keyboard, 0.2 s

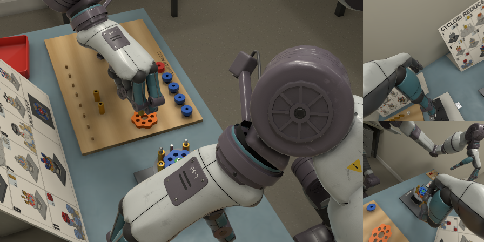R -72 599 616, 11 98 -14, 65 -18 -74, 0, tips 24 43 133, 27 71 135, 9 55 79. L -11 492 268, 0 100 0, 93 0 37, 119, tips 22 14 152, 30 -130 154, 6 -130 154. Camera 1538, 1 72 70, 100 -1 0

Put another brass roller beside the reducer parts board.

R> a30 f17 w32 q10 x1
